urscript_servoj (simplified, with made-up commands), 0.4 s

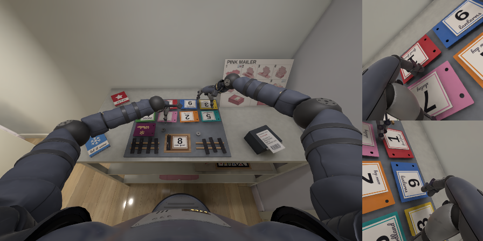R joints 78 33 -93 65 96 -41 -17, 681 -151 91, 1 1 -100, 71 70 2, 96, tips 15 -9 124, 24 102 125, 6 102 125, -10 40 66, -21 39 59. L joints 61 28 -80 86 31 -65 64, 624 90 40, 1 0 -100, -100 5 -1, 96, tips 15 8 124, 24 -102 125, 7 -102 125, -10 -40 66, -21 -39 60. Torso joints 712. Base. Head 0 52. Camera 125 0 616, 61 0 -79, 0 -100 0
right: servoj([1.3637, 0.5738, -1.6162, 1.1403, 1.6705, -0.7133, -0.3032])
right: rq_move(1)
right: set_thumb([0.015, -0.009, 0.124])
right: set_index([0.024, 0.102, 0.125])
right: set_middle([0.006, 0.102, 0.125])
right: set_ring([-0.010, 0.040, 0.066])
right: set_little([-0.021, 0.039, 0.059])
left: servoj([1.0725, 0.4801, -1.3972, 1.5029, 0.5493, -1.1333, 1.1178])
left: rq_move(1)
left: set_thumb([0.015, 0.008, 0.124])
left: set_index([0.024, -0.102, 0.125])
left: set_middle([0.007, -0.102, 0.125])
left: set_ring([-0.010, -0.040, 0.066])
left: set_little([-0.021, -0.039, 0.060])
set_torso([0.712])
set_base([0.000, 0.000, 0.0000])
set_head([-0.0010, 0.9092])

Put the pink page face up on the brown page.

right: rq_move(0)
right: set_thumb([0.015, -0.008, 0.124])
right: set_little([-0.021, 0.040, 0.059])
left: servoj([1.0489, 0.4718, -1.4021, 1.4804, 0.5249, -1.1079, 1.1247])
left: set_thumb([0.015, 0.009, 0.125])
left: set_index([0.023, -0.101, 0.125])
left: set_ring([-0.011, -0.040, 0.066])
set_base([0.000, 0.000, -0.0001])
set_head([-0.0007, 0.9070])
